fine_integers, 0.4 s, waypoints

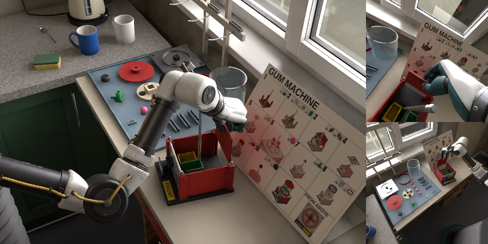R 539 -546 181, 13 15 -98, 80 -60 1, 0, tips 16 40 124, 21 56 124, 4 54 123, -10 40 66, -21 39 59. Base. Camera -264 -908 969, 64 39 -66, 52 -85 0
53936,-54628,18122,-27272,-13697,-2751,0,1558,4000,12415,2149,5589,12449,402,5396,12311,-1008,4027,6597,-2138,3928,5948,0,0,0

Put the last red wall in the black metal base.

53936,-54628,17522,-27314,-13649,-2696,0,1647,5435,11900,2047,4918,12211,417,4824,12015,-1016,4056,6526,-2139,3933,5919,0,4,1
